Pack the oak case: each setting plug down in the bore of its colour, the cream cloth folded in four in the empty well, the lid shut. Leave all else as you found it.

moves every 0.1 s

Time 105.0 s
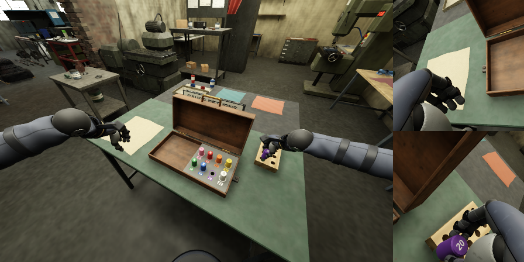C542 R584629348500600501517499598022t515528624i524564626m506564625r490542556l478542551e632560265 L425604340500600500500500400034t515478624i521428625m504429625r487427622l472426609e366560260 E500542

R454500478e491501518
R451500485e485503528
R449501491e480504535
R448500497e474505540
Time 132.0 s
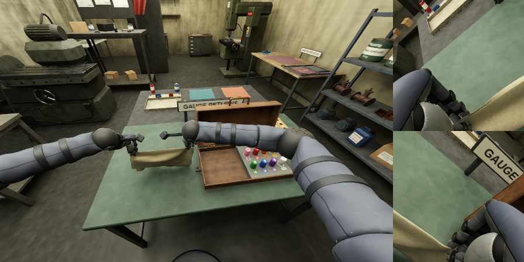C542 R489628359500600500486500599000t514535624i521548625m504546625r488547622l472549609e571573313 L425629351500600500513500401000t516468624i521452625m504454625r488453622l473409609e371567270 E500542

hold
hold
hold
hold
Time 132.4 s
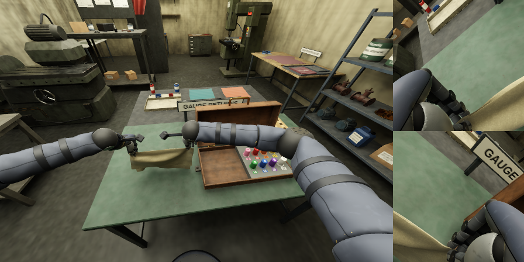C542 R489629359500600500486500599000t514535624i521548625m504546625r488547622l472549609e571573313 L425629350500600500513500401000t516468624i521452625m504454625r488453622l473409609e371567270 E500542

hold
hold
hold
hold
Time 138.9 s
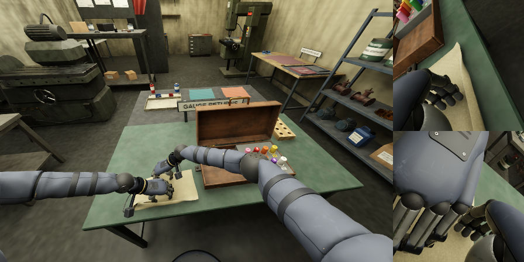C542 R457669336498600499401498488050t515514624i521579625m504579626r488580622l472582609e547594306 L460669311503600501404503471050t515485625i521421625m504421626r487421621l473418609e377574278 E500542

R500509500e498508495 L500509500
hold
hold
Rt500501500m500499499r500499500l500498500 L499504500t501497500i500501500m500501500r500501500l500501500
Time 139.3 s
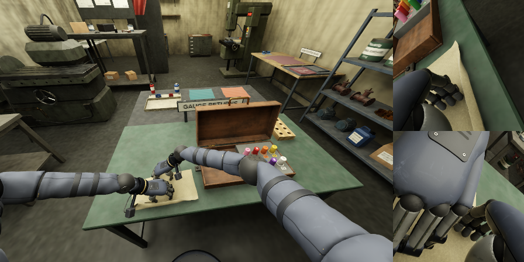C542 R457670337498600500401498488050t515514624i521579625m504579626r488580622l472582609e546596306 L460669312502600501404502471050t515486624i521421625m504421626r487421621l473418609e378575279 E500542

Rt500505500i500495500m500495499r500495500l500494500 Lt500493500i500505500m500505500r500505500l500506500
Rm500495500 Lt500494500
Ri500495500r500495500l500494500 Li500505500m500506500r500505500l500506500
Rt500505500i500496500m500496500r500494500l500494500 Lt500495500i500505500m500506500r500505500l500505500
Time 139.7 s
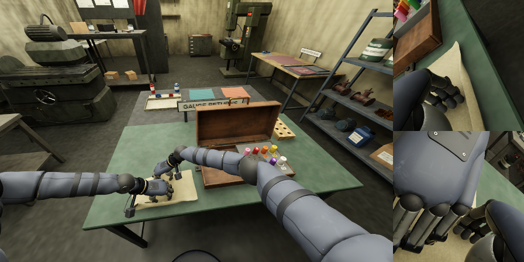C542 R457670337498600500401498488043t515516624i521574625m504574625r488574622l472574609e546595306 L460669312502600501404502471042t515484624i521426625m504427626r487426621l472425609e378575279 E500542

Ri500496500m500495500r500494500l500495500 Li500505500m500506500r500505500l500505500
Rt500505500i500496500m500495500r500494500l500495500 Li500505500m500506500r500504500l500505500
Rt500505500i500496500m500496500r500494500l500495500 Lt500494500i500505500m500506500r500504500l500505500
Rt500505500i500496500m500495500r500494500l500495500 Li500505500m500506500r500504500l500505500
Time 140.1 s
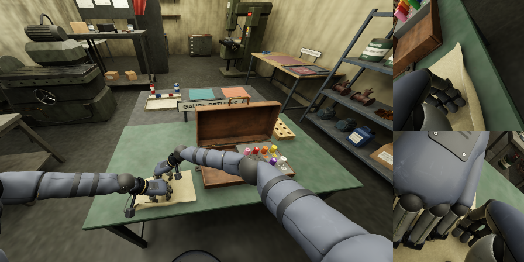C542 R457669337498600500401498488034t515520624i521568625m504568625r488566622l472567609e546595306 L460669312502600501404502471033t514482625i521433625m504434626r487432621l472432609e378575279 E500542

Rt500505500i500496500m500495500r500494500l500495500 Lt501494500i500505500m500506500r500504500l500505500
Rt500505500i500496500m500495500r500494500l500495500 Lt501493500i500505500m500506500r500504500l500505500
Rt500505500i500496500m500495500r500494500l500495500 Lt501493500i500506500m500506499r500504500l500505500
Rt500506500i500496500m500495500r500494500l500495500 Lt500493500i500506500m500507499r500504500l500505500
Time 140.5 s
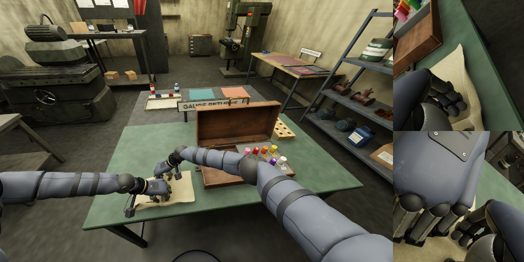C542 R457669337498600500401498488025t515523624i521564625m504562625r488559622l472562609e546595306 L460669312502600501404502471024t515478625i521439626m504440626r487437621l472438609e378575279 E500542

Rt500506500i500496500m500495500r500494500l501495500 Lt500492500i500506500m500506500r500504500l500505500
Rt500506500i500496500m500495500r500494500l501495500 Lt501492500i500506500m500505500r500504500l500505500
Rt500506500i500495500m500495500r500494499l500495500 Lt501492500i500506500m500505500r500504500l500505500
Rt500507500i500495500m500495500r500494499l500495500 Lt501491499i500507499m500506499r500504500l501505500
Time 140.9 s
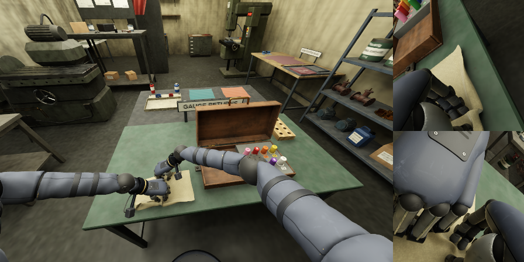C542 R457669337498600500401498488013t515529625i521558625m504555625r487551622l472555609e546595306 L460669312502600501404502471009t514471625i521447626m504448626r487442621l472445609e378575279 E500542

Rt500507500i500495500m500495500r500495500l500495500 Lt501491500i500507499m500506500r500505500l501505500
Rt500507500i500495500m500495500l500495500 Lt501492500i500505499r500505500l500505500
Rt500508500i500494500m500495500 Lt501493498i500502499m500501499r500509500l500504500
Rt500508499i500494499m500495499 Lt501487496i499506498m500504498
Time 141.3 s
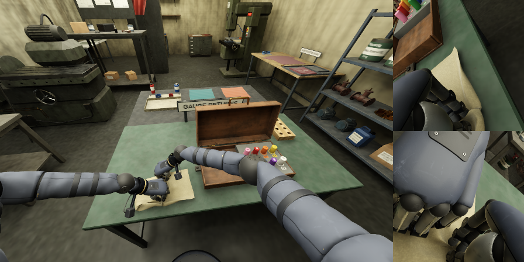C542 R457669337498600500401498488001t514535625i521553626m504549625r487547622l472549609e546595306 L460669312502600501404502471001t514468625i521452625m504451626r487450622l472450609e377575279 E500542

Rt500509499i500493498m500496500 Lt502484495i499507497m500505498
Rt501506499i500496499m500499500
Rt501511497i499494498m500498499
Rt502516495i499491497m500496498 Lm501504498
Ri499491497
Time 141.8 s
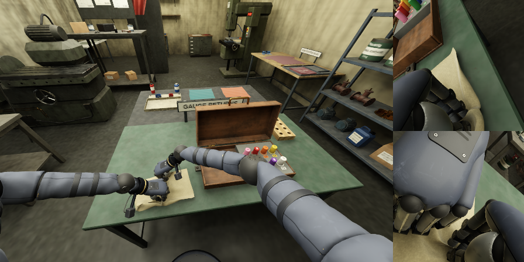C542 R457669336498600500401498488000t514537626i521552626m504548626r487547622l472549609e546595306 L460669312502600501404503472001t514467625i521452625m503452626r487452622l472451609e378575279 E500542

hold
Ri499491497
R501505501500500500500t502516495m501496498
hold
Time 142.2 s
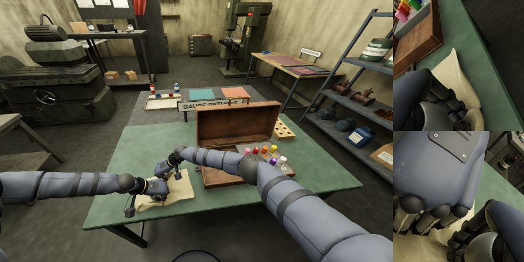C542 R457669336497600500401497488000t514536626i521552626m503548626r487547622l472549609e546596306 L460669312502600501404503472001t514467625i521452625m504452626r487452622l472451609e378575279 E500542

hold
hold
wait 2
R501497501e503502499 L499497499
R501490501e506501500 L499490499
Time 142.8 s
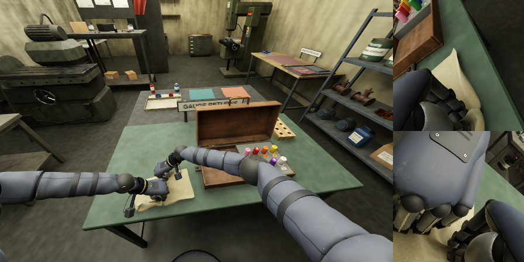C542 R457668336498600500401498488000t514537625i521552626m504548626r487547622l472549609e547596305 L460668311502600501404502472000t514467625i521451625m504452626r487452622l472451609e377574278 E500542

R501485501 L499485500
R501483501 L500484499
R501488501 L501489498
hold
